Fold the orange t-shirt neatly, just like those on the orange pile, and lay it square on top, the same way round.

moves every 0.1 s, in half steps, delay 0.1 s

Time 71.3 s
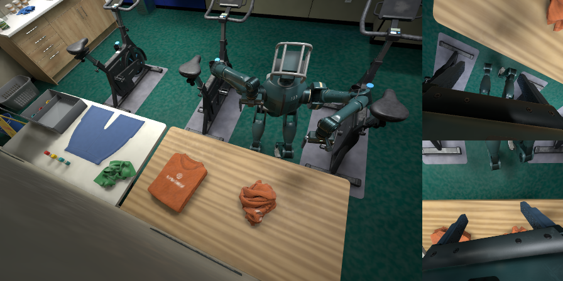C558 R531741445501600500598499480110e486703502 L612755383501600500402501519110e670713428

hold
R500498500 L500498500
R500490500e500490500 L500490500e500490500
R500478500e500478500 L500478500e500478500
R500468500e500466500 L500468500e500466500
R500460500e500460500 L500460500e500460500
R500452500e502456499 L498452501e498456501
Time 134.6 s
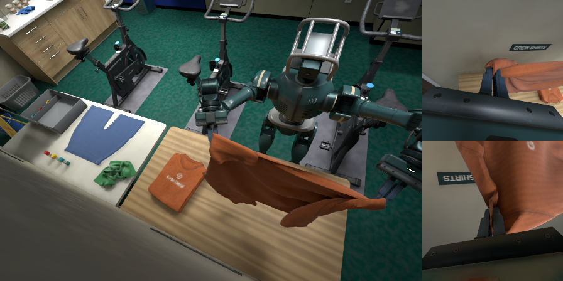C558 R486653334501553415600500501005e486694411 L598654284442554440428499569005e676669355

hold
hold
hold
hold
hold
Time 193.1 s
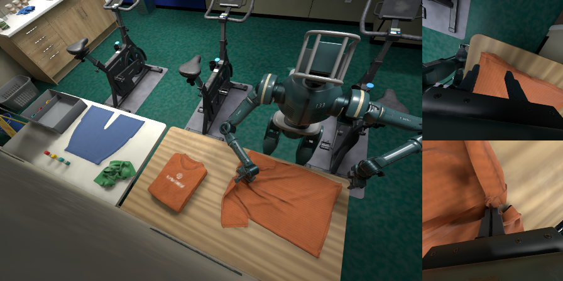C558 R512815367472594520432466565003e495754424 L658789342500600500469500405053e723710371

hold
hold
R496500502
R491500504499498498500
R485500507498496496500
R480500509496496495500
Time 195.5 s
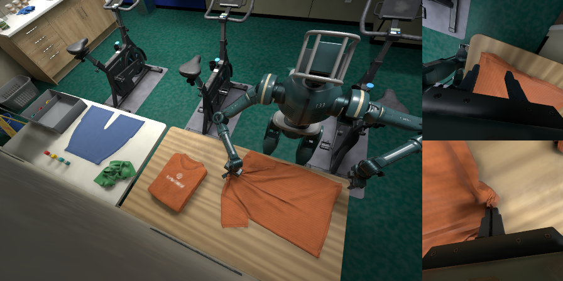C558 R495816374482598511419479555003e485748439 L658789342500600500469500405053e723710371

hold
hold
hold
hold
R502496499500500500504
R502486499
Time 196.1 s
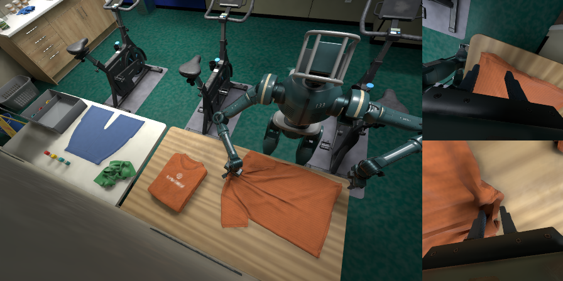C558 R495816374482598511419479555030e485748439 L658789342500600500469500405053e723710371

R504474498500500500506
R505462498499502498500
R507458497499506498500
R510460502497516497500
R516466506493526494504
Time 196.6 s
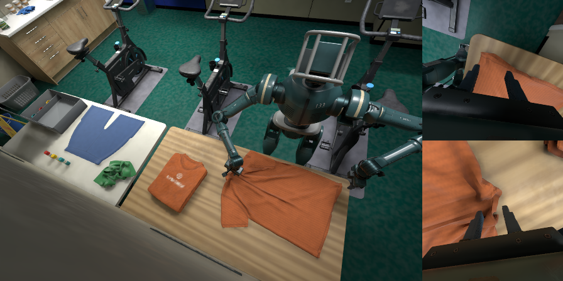C558 R497808373483598511420480557040e483745439 L658789342500600500469500405053e723710371

R519472513492530493500
R523476518492530493500
R523478522492532493500
R527480525492532493504
R527482525493530494500
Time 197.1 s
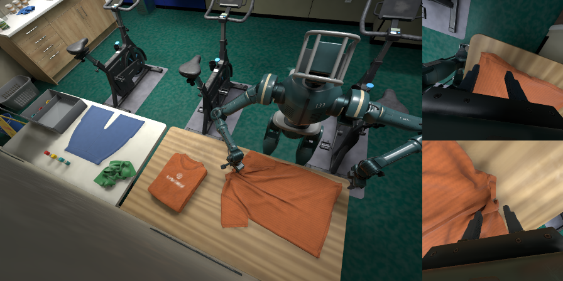C558 R502801377492599507437489577044e482744445 L658789342500600500469500405053e723710371

R527486525493530494500
R526488523490530493500
R528492523492530493500
R526492519496530491500
R525494517499530492503
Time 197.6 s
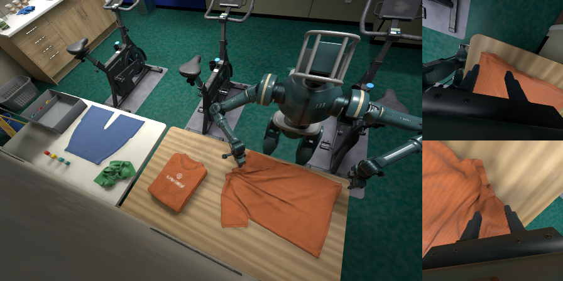C558 R509797384499600501462499592048e480743453 L658789342500600500469500405053e723710371

R524494515500530491500
R527496516500530491500
R526496514500532491500
R526496514500532489500
R525496513500530489500
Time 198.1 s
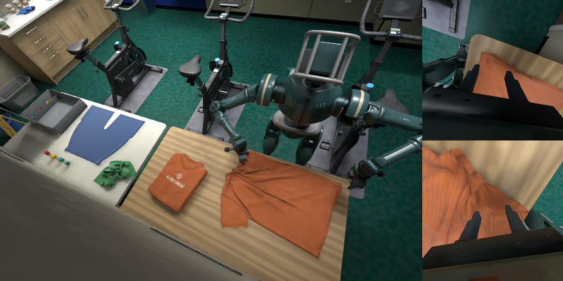C558 R516795388508600500490501599051e480743457 L658789342500600500469500405053e723710371

R527496512500530491500
R529496511500530491500
R527498512500530491500
R525498511500526491500
R521500508501522493500
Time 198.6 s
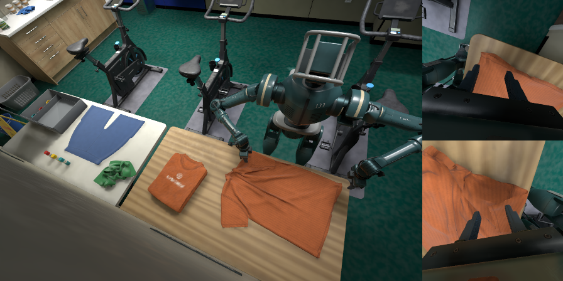C558 R524794391516599496519501598051e481743461 L658789342500600500469500405053e723710371

R515500504500518496500
R512500503498512496500
R505500502499506498500
hold
R500500500
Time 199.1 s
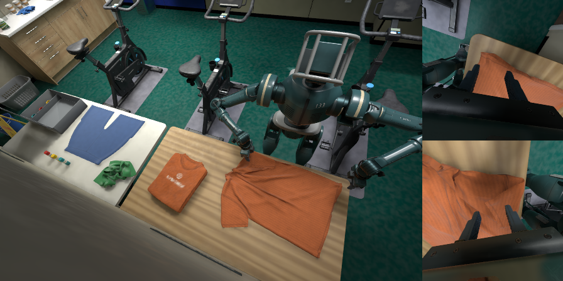C558 R527794393520598493533500594051e481743464 L658789342500600500469500405053e723710371

hold
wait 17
R499500498 L499500498
R498500495 L498500495 B498500500
R499500492 L499500492 B495499500
R499500494 L499500494 B495499500
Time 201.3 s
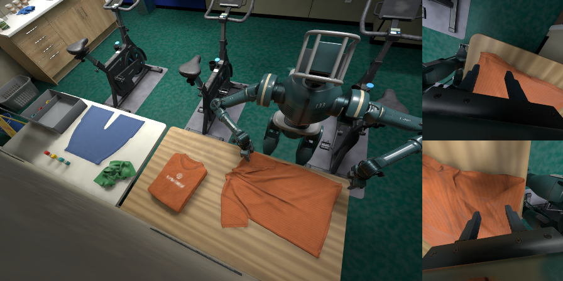C558 R527794393520598494533500595051e481743463 L658789342500600500469500405053e723710371

hold
L498500496
R498500496
hold
hold
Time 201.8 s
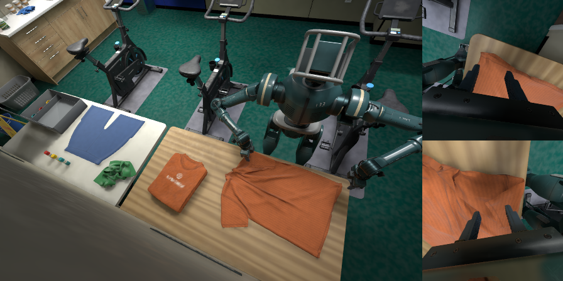C558 R527794393520598494533500595051e482744464 L658789342500600500469500405053e723710372

hold
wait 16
R501500497 L501500497
R502500495 L502500495 B499498500
R505500491 L503500492 B497496500
R506500489 L507500490 B496495500
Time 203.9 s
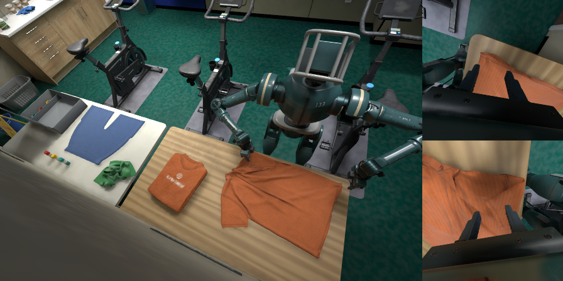C558 R527794392519598494533500595051e482744463 L658789342500600500469500405053e722710372

R508500488 L508498488 B495494500
R510500482 L510500482 B494492499
R510500478 L512500479 B493491499
R512500477 L512500477 B492490500
R513500475 L514500474 B491489500
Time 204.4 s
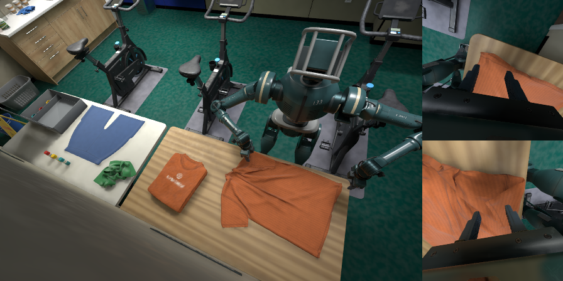C558 R527794393519598494533500594051e481748463 L658789342500600500468500405053e720710376

R514500472 L514500474 B490488499
R514502472 L514498474 B490488499
R515500471 L514498474 B490488499
R515500471 L516500473 B490487500
R515500471 L515500471 B490487500
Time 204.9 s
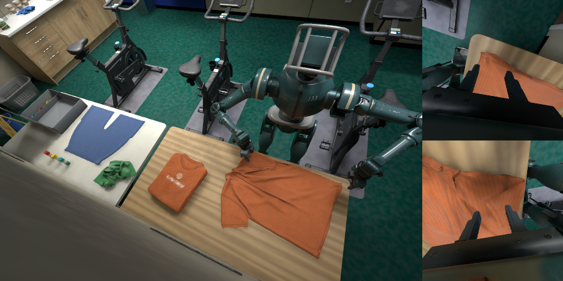C558 R527794393519598494533500594051e481752462 L658789342500600500468500405053e716710383

R514500472 L514500474 B491488500
R514500472 L514500474 B491488499
R514500474 L515502475500498500500 B491489499
R512500477 L512500479 B492490499
R509500481 L511500482 B493491500
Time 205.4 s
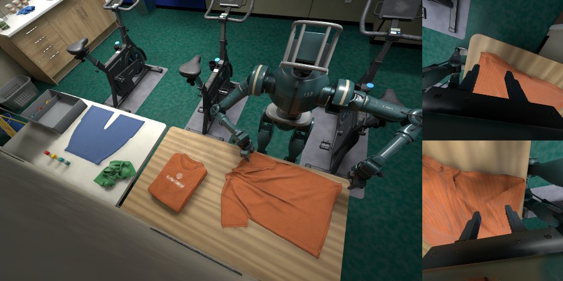C558 R527794393519598494533500594051e480755461 L658789342500600500469500405053e712710389

R510502482 L511500482 B494492500
R509500485 L509500485 B495494500
R506500489 L506500489 B496495499
R503500492 L503500492 B497497500
L500500496 B499498500
